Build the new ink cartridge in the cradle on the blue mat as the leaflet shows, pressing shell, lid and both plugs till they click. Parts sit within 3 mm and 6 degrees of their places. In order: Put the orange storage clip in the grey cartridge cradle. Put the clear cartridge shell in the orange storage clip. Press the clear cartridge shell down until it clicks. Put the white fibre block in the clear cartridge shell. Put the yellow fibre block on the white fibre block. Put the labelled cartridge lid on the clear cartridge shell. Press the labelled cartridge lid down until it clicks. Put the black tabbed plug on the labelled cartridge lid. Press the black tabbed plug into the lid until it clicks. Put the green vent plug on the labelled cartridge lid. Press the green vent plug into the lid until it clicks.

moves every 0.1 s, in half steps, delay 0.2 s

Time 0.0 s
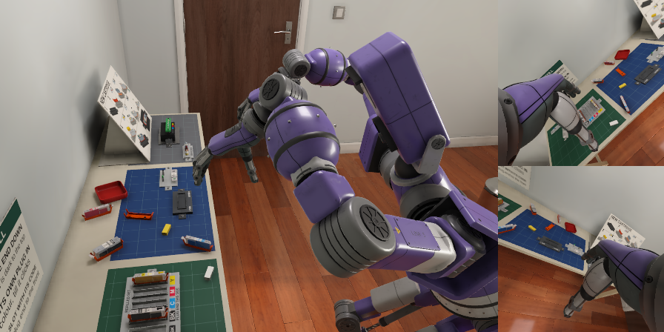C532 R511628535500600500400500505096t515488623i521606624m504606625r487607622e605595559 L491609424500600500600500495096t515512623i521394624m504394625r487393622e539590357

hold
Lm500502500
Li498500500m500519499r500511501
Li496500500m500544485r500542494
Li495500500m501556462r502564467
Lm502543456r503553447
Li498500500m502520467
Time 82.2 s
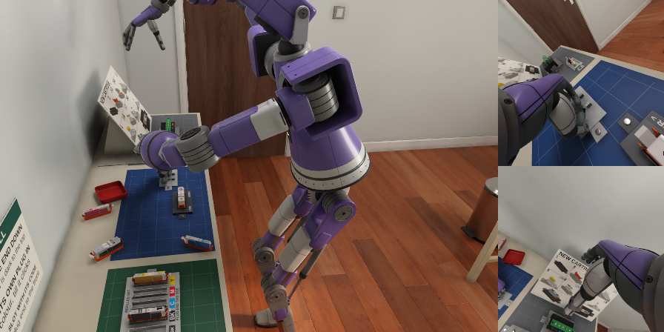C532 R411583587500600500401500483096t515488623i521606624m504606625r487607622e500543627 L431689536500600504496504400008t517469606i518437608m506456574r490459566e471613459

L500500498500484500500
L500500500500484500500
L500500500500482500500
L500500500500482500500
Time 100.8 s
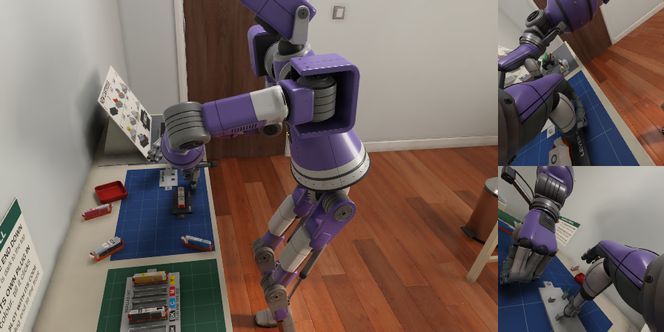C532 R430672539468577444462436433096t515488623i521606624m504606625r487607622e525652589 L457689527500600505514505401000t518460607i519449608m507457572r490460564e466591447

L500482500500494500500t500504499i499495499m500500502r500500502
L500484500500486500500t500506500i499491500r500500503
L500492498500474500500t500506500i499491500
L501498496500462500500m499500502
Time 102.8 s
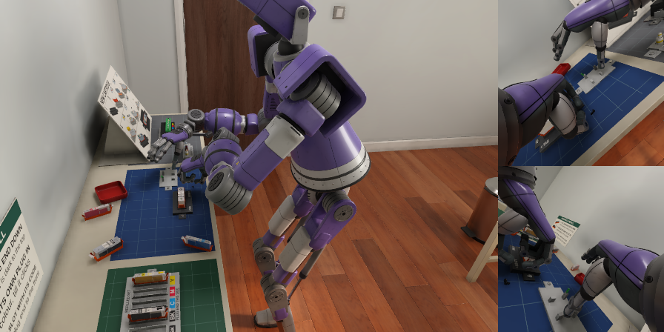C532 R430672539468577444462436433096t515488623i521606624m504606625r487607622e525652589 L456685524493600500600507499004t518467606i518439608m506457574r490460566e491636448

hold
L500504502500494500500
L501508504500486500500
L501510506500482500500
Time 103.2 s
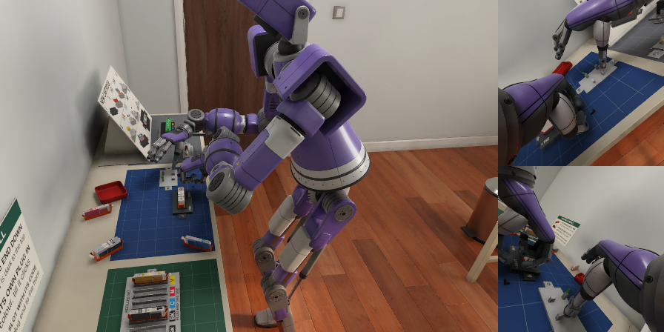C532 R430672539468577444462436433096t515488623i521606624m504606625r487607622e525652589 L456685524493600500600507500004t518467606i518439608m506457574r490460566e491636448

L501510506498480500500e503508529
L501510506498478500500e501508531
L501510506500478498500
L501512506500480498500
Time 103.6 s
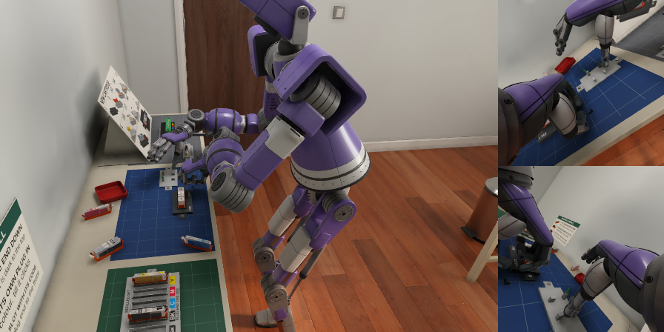C532 R430672539468577445462436433096t515488623i521606624m504606625r487607622e525652589 L456687525494600499599507514004t518467606i518439608m506457574r490460566e492639454

L501510504500482500500
L501512504500486500500
L500514502500492500500
L500516500500496500500
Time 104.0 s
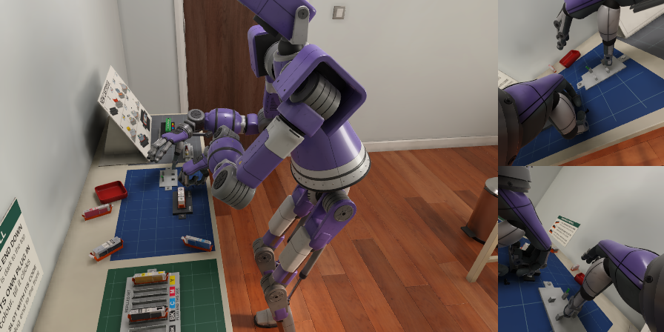C532 R430672539468577444462436433096t515488623i521606624m504606625r487607622e525652589 L456689526495600498596506528004t518467606i518439608m506457574r490460566e494641459

L500514500
hold
L500504500
hold
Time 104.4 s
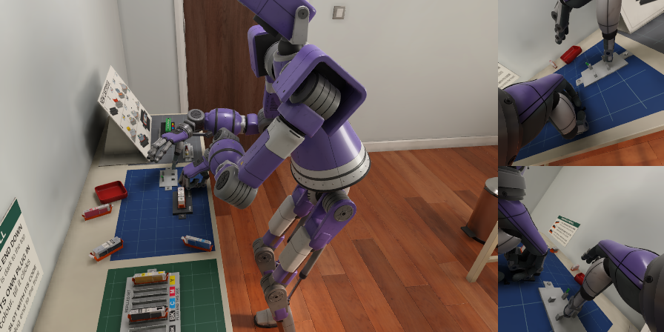C532 R430672539468577445462436433096t515488623i521606624m504606625r487607622e525652589 L456692526495600498595505531004t517467606i518439608m506457574r490460566e495642460

hold
Lt500501501
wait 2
L500504500t500496501i500505500
hold
Li500505500
Li500505500
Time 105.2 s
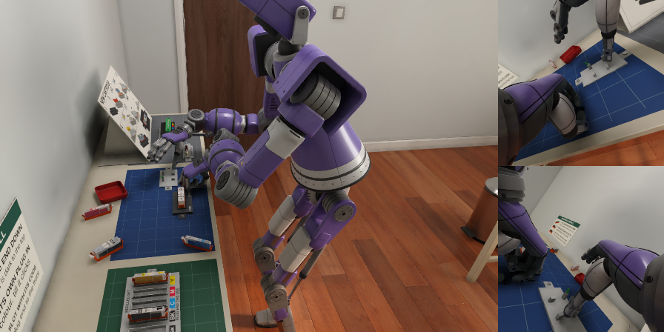C532 R430672539468577444462436433096t515488623i521606624m504606625r487607622e525652589 L456692526495600498595505531000t517464606i518442608m506457574r490460566e495642460

Lt500499500i500505500
Li501505500
Lt500498500
Lt500497500
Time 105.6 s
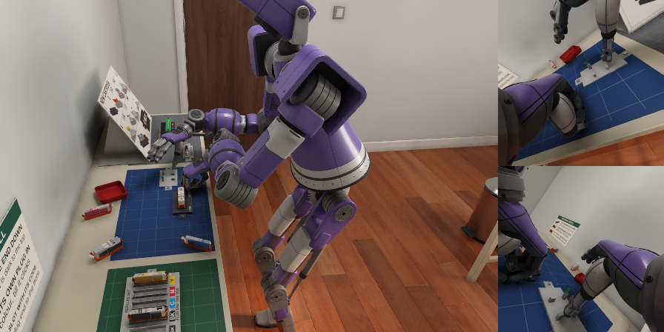C532 R430672539468577444462436433096t515488623i521606624m504606625r487607622e525652589 L456692526495600498595505531000t517462606i519447608m506457574r490460566e495642460

Lt500501500
Lt500498499i500503499m500500498r500500498
Li500503498m500500497r500500497
Lt501496498i501504498
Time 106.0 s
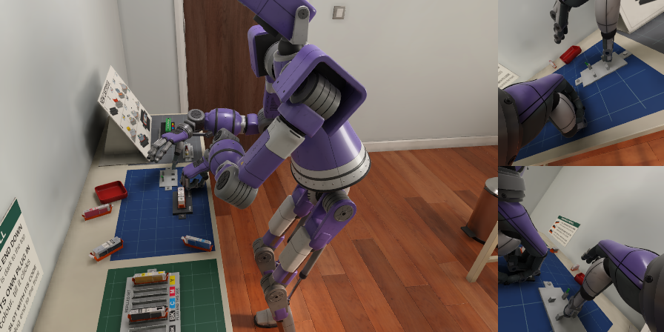C532 R430672539468577444462436433096t515488623i521606624m504606625r487607622e525652589 L456692526495600498595506531000t517462606i519448608m506457574r490460566e495642460

L502500498m500500497r500500497
L500496498m500500497r500500497
L500492500t500497499i500502499m500500497
L500488500t500498499m500500497r500499497
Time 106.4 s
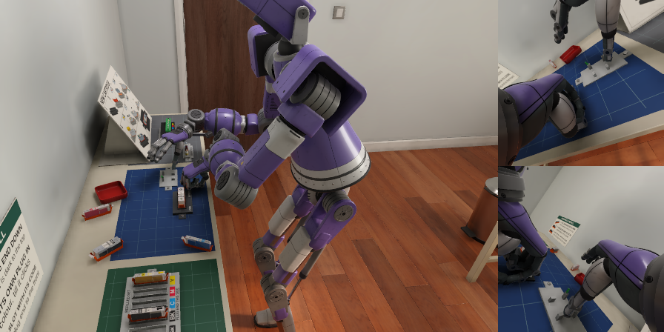C532 R430673539468577444462436433096t515488623i521606624m504606625r487607622e525652589 L456692526495600498595505531000t518461606i520449607m506457570r490460562e495642460

L500488500
L500490500i500502499m500499498
L500492500
hold
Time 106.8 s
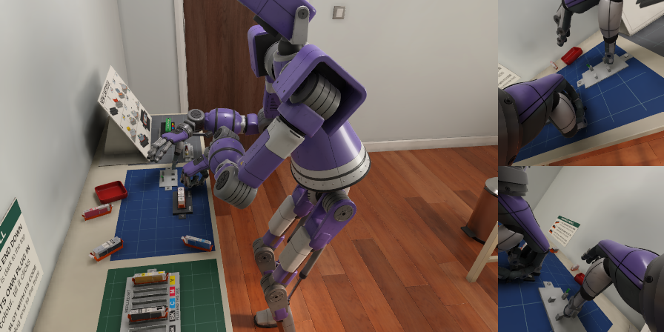C532 R430672539468577444462436433096t515488623i521606624m504606625r487607622e525652589 L456689526495600498595505531000t518461606i520449607m506456567r490459559e495642460

hold
hold
L500486500r500500501
L500470500t500497499e488490500
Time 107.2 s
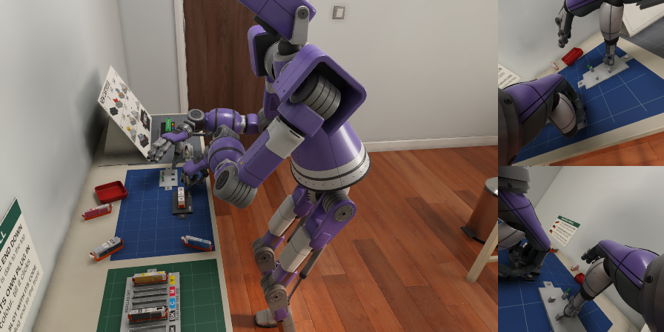C532 R430672539468577444462436433096t515488623i521606624m504606625r487607622e525652589 L456689526495600498595505531000t517461606i520449607m506456566r490459559e495641460

L498456500500504500500i500503499e483484495
L496450497500508500500r500500499e481484491
L495460493500520500500e482482473
L492478488500534500500i501503498e483478455
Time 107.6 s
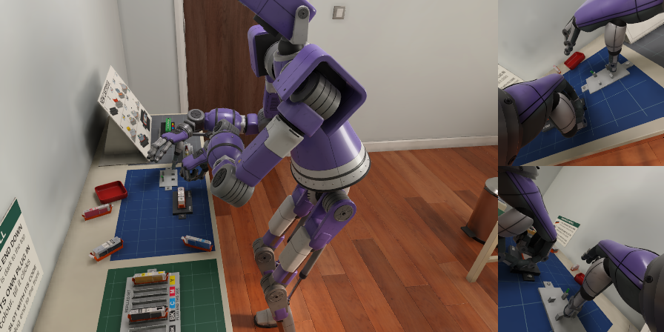C532 R430672539468577444462436433096t515488623i521606624m504606625r487607622e525652589 L456680526495600499596505528000t517461606i519449608m506456566r490459559e492639458

L491490484498548500500e485470434
L487494482500556500500r500500501e487464425
L485496479500560500500e490458419
L487498480500562498500e493454422
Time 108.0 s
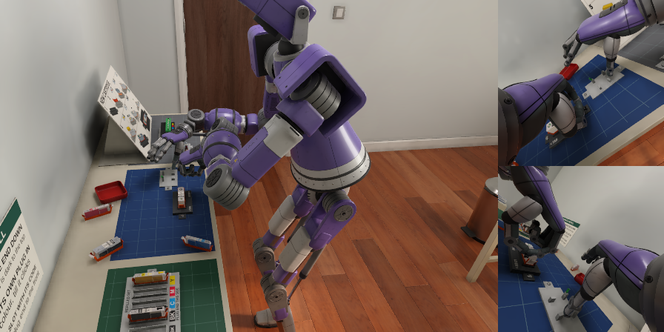C532 R430672539468577444462436433096t515488623i521606624m504606625r487607622e525652589 L454677523494600500600506496000t517461606i520449608m506456566r490459559e488633446

L487496480500562498500t501496499i500504498e495450426
L485496479502560498500t501496498m500500499r500499499e493446434
L485498479502560498500r500499498e492442442
L485498479500562500500e488436453
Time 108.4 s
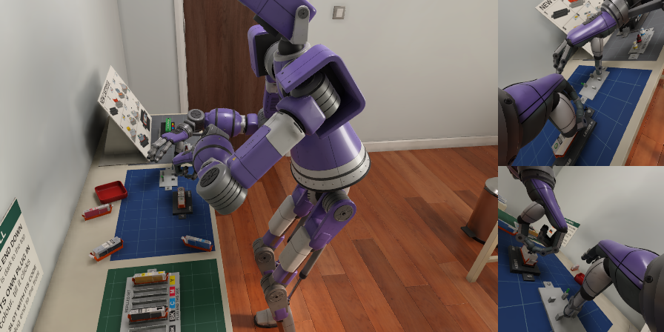C532 R430673539468577444462436434096t515488623i521606624m504606625r487607622e525652589 L451677519495600502588505453000t517461606i519449608m506456566r490458559e487623431

L485498481500562500500m500500499e482432464
L485496481500562498500e474424475
L487498482500560498500e465416490
L487496482500560498500
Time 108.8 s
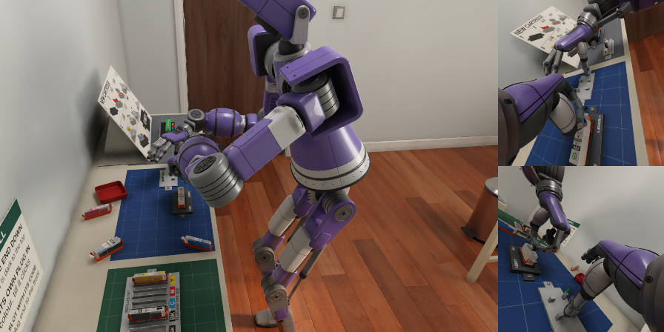C532 R430673539468577444462436433096t515488623i521606624m504606625r487607622e525652589 L448676515497600504559505419000t517461606i519449608m506456565r490458558e483609423

L490498486500552498500e458412521
L488498490500546500500e474452520
L491500494500546500500e496510510
L498500498500554498500e507544507
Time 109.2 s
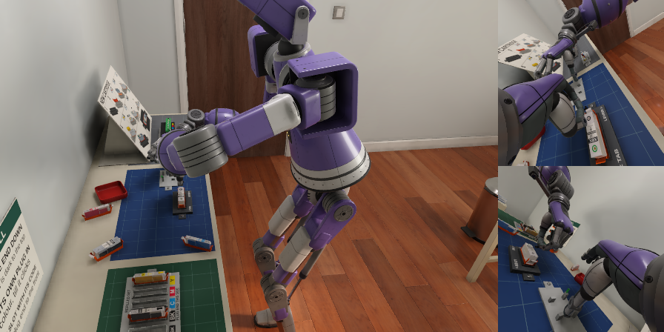C532 R430672539468577444462436433096t515488623i521606624m504606625r487607622e525652589 L445675511498600505520505402000t517461606i519449608m506456565r490458558e476593426

L502502498500560498500
L504500503502562500500
L503502505500562500500
L501502504500562500500
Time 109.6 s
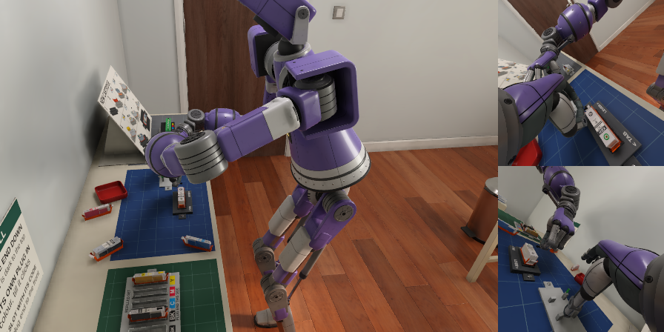C532 R430672539468577445462436433096t515488623i521606624m504606625r487607622e525652589 L446676511501600505484505402000t517461606i519449608m506456565r490458558e476601429

L501502504500562500500
L502502502500560500500e476502559
L502502502500562500500
L500502502498562502500t500497499i501503498
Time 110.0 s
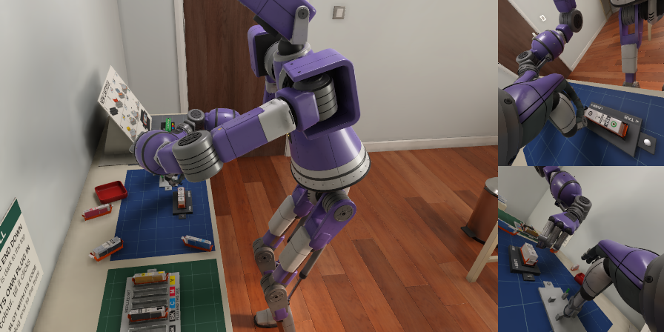C532 R430672539468577445462436433096t515488623i521606624m504606625r487607622e525652589 L446676512503600505443506418000t517461606i519449608m506456565r490458558e472604440

L501502504498562500500m500500501
L502502502500562500500r500500501
L502502502500558500500e487492565
L502502502498550502500
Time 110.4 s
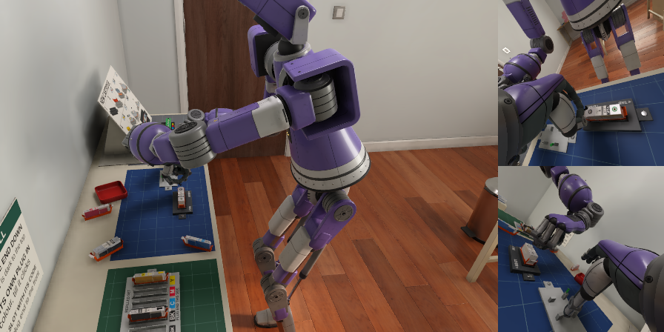C532 R430673539468577445462436433096t515488623i521606624m504606625r487607622e525652589 L447676513505600503410506457000t517461606i520449608m506456565r490458558e468605454

L500502502498540502500
L500510500500528500500i500504497
L500514500500516500500
L502510500t501496498
